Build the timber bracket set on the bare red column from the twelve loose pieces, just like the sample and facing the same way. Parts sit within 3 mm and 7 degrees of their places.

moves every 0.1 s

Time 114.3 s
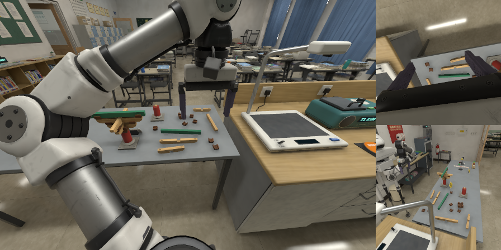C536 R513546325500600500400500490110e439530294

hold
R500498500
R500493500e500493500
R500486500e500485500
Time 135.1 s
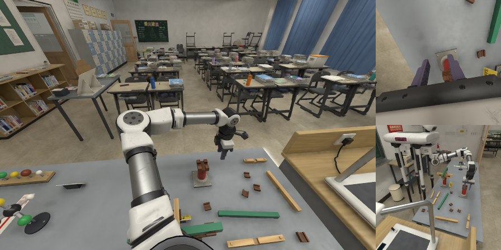C536 R546628359500600499507499400040e460556325

R552518519501501500500
R551521518501501500500
R550523517
R548524518500501500500
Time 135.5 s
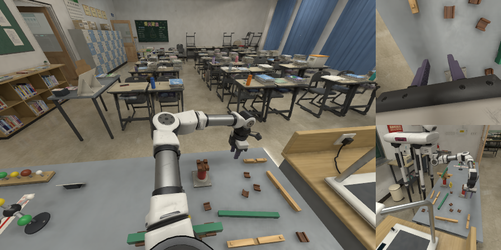C536 R565635365500600500506500400040e481562333

R548525518
R549526517
R548527517501501499500
R545527516
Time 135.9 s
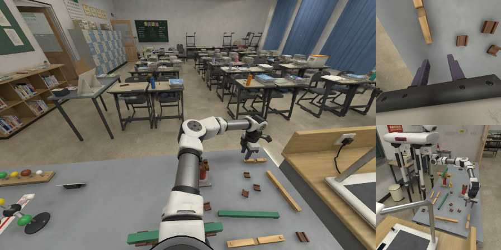C536 R585645372499600499505499400040e503571336

R538525515
R531522512
R519518508501501500500
R509514504
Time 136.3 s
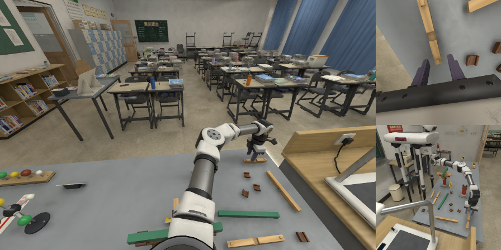C536 R598655376499600500503500400040e520579333

R501509502
hold
hold
hold
R501510502
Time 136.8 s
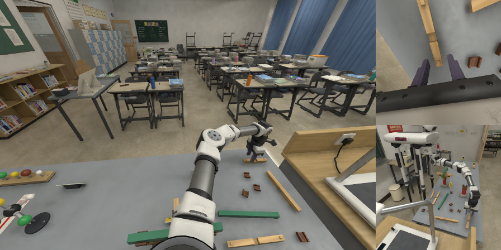C536 R598656377500600500503500400040e521581333

R501520503
R501524502
R500520501
R500515500
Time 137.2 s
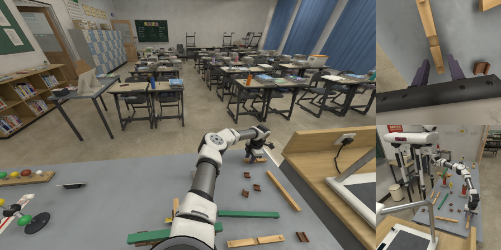C536 R599664377500600500503500400040e523585332

R500512500
R500507500
hold
R500500500
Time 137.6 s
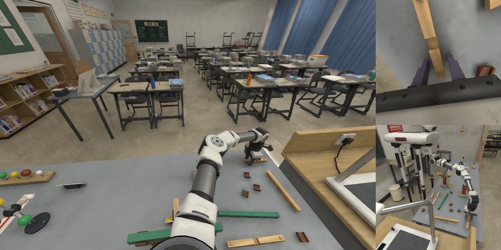C536 R599668377500600500503500400040e523587332

R500500500500500500460
hold
R500500500
hold
hold
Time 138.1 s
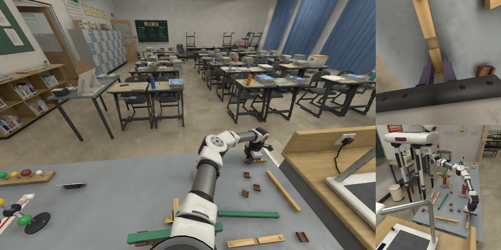C536 R599668377500600500503500400018e523587332

hold
hold
hold
R500489500
R498478499
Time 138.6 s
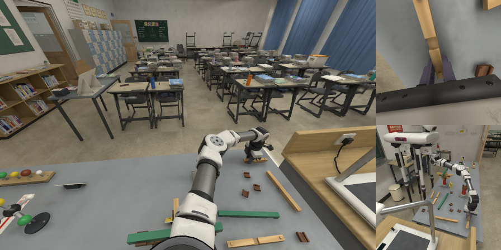C536 R599666377500600500503500400017e523586332

R488470496
R475469492
R465467489
R460466487499499500500
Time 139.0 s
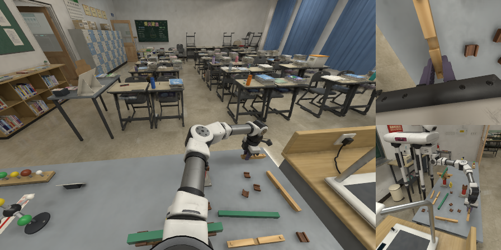C536 R588652374500600501503501400017e510577335

R457467486
R455468485499499500500
R453470484
R453472484
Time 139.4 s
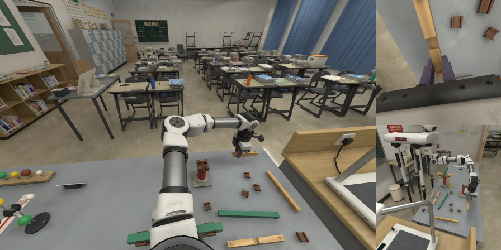C536 R570639368500600501504501400017e489567335

R452474484499499500500
R452475484
R451476484500499501500
R450477483
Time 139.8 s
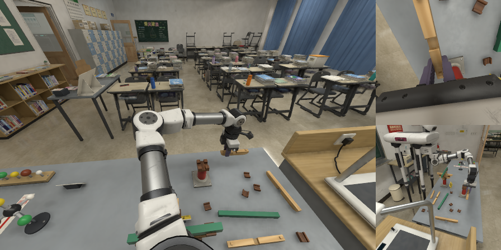C536 R550629362500600501506501400017e469559329

R449480483499499500500
R448482483499499500500
R448485483
R448487482500499500500
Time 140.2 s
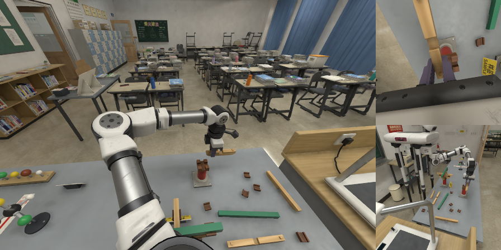C536 R529622355500600501507501400017e450553318

R448491482
R451497484499499500500
R463508488
R477517493
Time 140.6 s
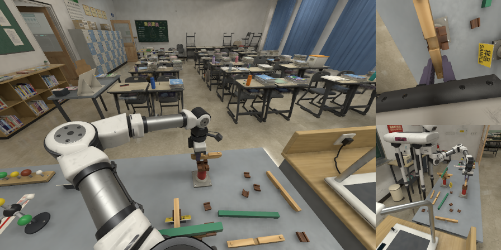C536 R511623349500600500508500400017e434552304

R488519496
R494516498
R498509500
R500503500500499500500
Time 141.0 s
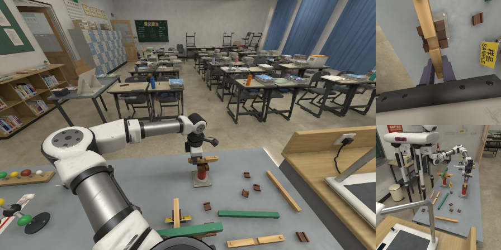C536 R509628349500600500508500400017e432555303

hold
hold
R500507500
R501513500501500499500
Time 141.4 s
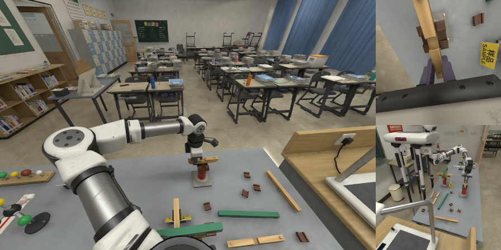C536 R509630349500600500508500400017e432555303

R501514500
R500511500
R500509500
R500507500
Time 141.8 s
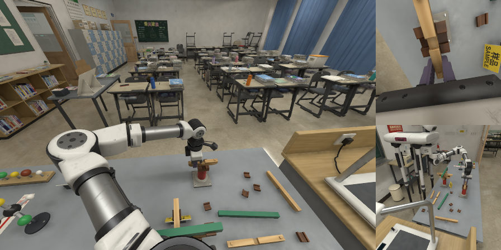C536 R509635349501600501508501400017e432558304

R500506500
R500506500
hold
hold
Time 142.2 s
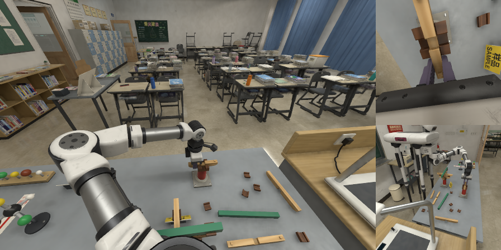C536 R509636349501600501508500400017e432559304

R500501501500500500515
hold
hold
hold
hold
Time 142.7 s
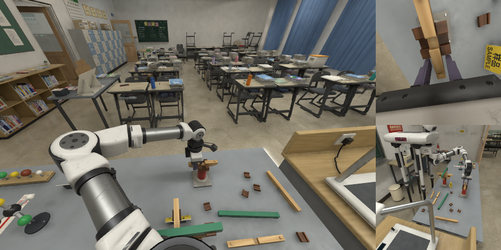C536 R509637349501600501508500400032e432559304

hold
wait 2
R500487500
R500474499500500500508
R502467495
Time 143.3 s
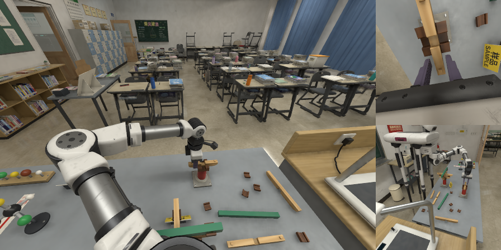C536 R509631349501600501508501400032e432556303

R507469489500499500500
R517479476500498501500
R526491464
R533502455499499500500e509496509
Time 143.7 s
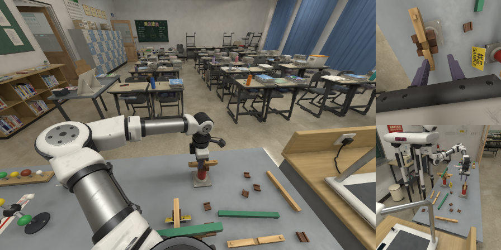C536 R515623340500600501510501401040e433550302

R534507453499498500500e511513518
R535511454500498500500e515516523
R536514456500498500500
R538516458500498500500
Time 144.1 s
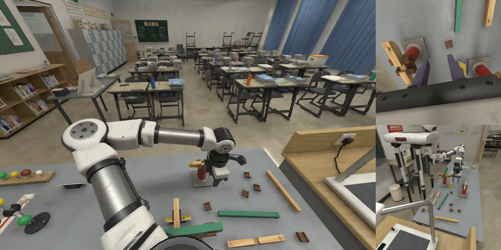C536 R529626321500600501513501401040e440553311

R539517458499498500500
R539519460
R539520461499498499500
R539521461500498499500
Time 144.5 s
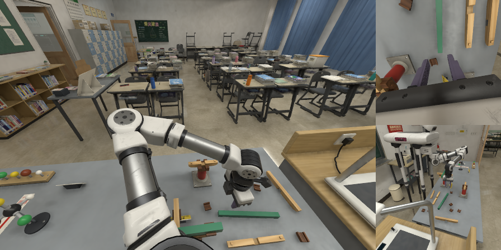C536 R545634304500600500515500401040e460553323

R538522460500498499500
R536522458
R533523457500498500500e566518519
R527523455e565519513
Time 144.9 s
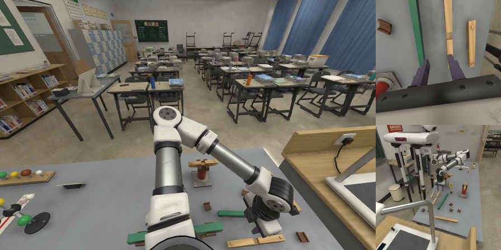C536 R559643287500600501518501402040e486558333

R520523453499498500500
R510521457
R504518464
R501516477500500499500
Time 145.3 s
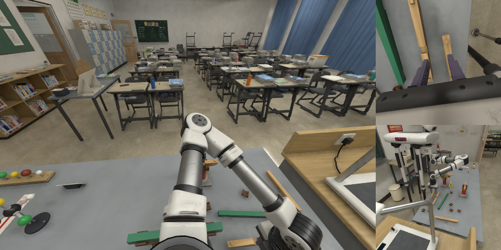C536 R564652269499600500519500402040e508565334

R500514489
R500509497
hold
hold
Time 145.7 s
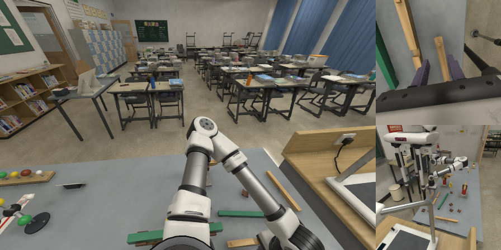C536 R564656266500600500519500402040e512568334

hold
R497505497
R495511494500501500500
R494515493
R496514495500501500500
